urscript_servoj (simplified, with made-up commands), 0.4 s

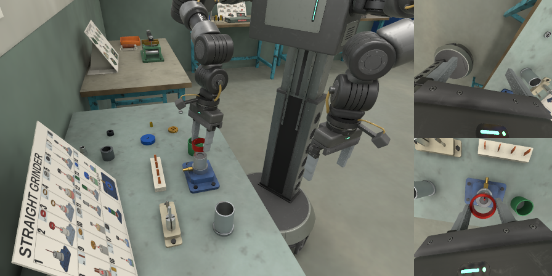R joints 86 -5 -112 67 -67 -5 -6, 581 -11 142, 17 -3 -99, -18 -98 0, 55. L joints 100 44 -124 107 -62 -1 41, 482 337 183, 0 -1 -100, 94 -34 0, 110. Torso joints 859. Base. Camera 1065 455 607, -62 -56 -55, -68 73 2
right: servoj([1.5012, -0.0796, -1.9533, 1.1770, -1.1749, -0.0921, -0.1058])
right: rq_move(127)
left: servoj([1.7408, 0.7708, -2.1574, 1.8755, -1.0850, -0.0143, 0.7124])
left: rq_move(0)
set_torso([0.859])
set_base([0.000, 0.000, 0.0000])

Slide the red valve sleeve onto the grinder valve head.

right: servoj([1.4531, -0.0916, -1.9791, 1.1276, -1.1355, -0.1118, -0.1347])
right: rq_move(137)
set_base([0.000, 0.000, -0.0004])
